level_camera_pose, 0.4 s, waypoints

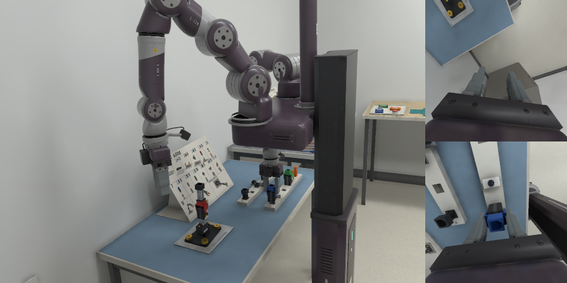R 212 676 1438, 1 100 0, 87 -1 -50, 41. L -172 389 900, 1 100 1, 37 0 -93, 48. Base. Camera 762, -2 29 96, 100 8 0
R553669609501600500587499450041 L457597475501600501537500407048 B500500500

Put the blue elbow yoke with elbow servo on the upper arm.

R529643593501600500587499450020
